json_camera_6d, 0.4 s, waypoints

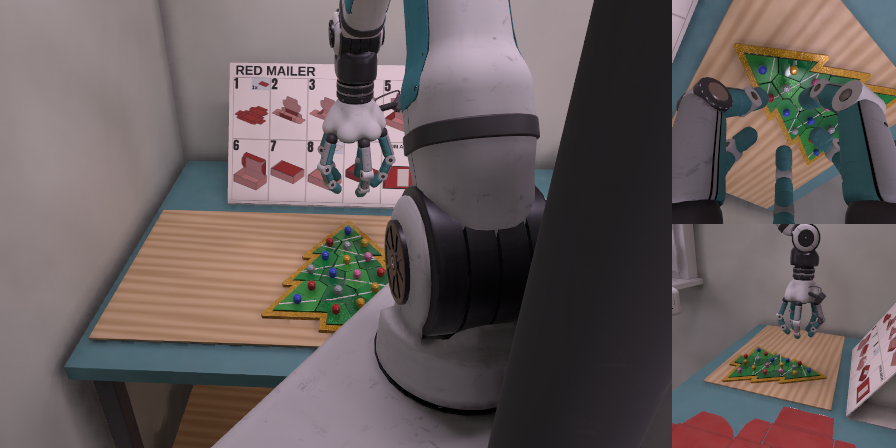R 30 -78 983, 0 83 55, -30 53 -80, 55, tips 0 -36 147, 33 -11 146, 20 28 147, -21 28 147, -34 -11 147. Base. Camera 1412, 0 -84 -55
{"arm": {"position": [0.030, -0.078, 0.983], "rotation": [0.954, 0.166, -0.250, -0.300, 0.525, -0.797], "gripper": 0.055, "thumb": [0.000, -0.036, 0.147], "index": [0.033, -0.011, 0.146], "middle": [0.020, 0.028, 0.147], "ring": [-0.021, 0.028, 0.147], "little": [-0.034, -0.011, 0.147]}, "base": [0.000, 0.000, 0.000]}

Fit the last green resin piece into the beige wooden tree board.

{"arm": {"position": [0.036, -0.070, 0.940], "rotation": [0.954, 0.164, -0.251, -0.300, 0.520, -0.800], "gripper": 0.070, "thumb": [0.000, -0.042, 0.147], "index": [0.040, -0.013, 0.146], "middle": [0.025, 0.034, 0.147], "ring": [-0.025, 0.034, 0.147], "little": [-0.041, -0.013, 0.147]}, "base": [0.000, 0.000, 0.000]}
